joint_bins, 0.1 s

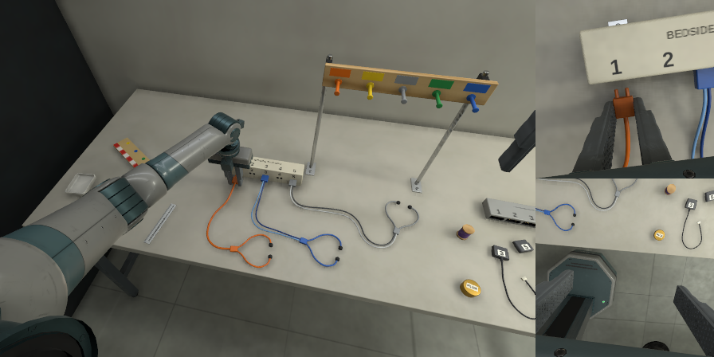R joints 108 57 -84 121 -71 102 -114, 481 -295 510, 0 0 -100, 0 -100 0, 128. L joints 42 25 -43 64 40 -81 26, 705 294 23, 11 1 -99, 6 -100 0, 23. Torso joints 889. Camera 128 20 808, 61 17 -78, 27 -96 0

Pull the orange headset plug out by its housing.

128 128 128 128 128 128 128 255 128 128 128 127 128 129 128 0 128
